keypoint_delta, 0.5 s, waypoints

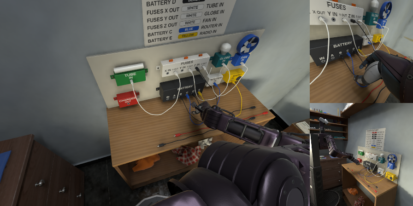R 199 567 420, -39 85 35, 65 -2 76, 12, tips 13 22 105, 12 57 105, 5 36 62, -9 34 55, -18 33 50. Base. Head -37 50. Camera 1498, 0 77 64, 100 0 0

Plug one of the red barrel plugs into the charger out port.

R469520475489501436457502442t500500499i500500500m500499499r500501499l500500500 B500500500
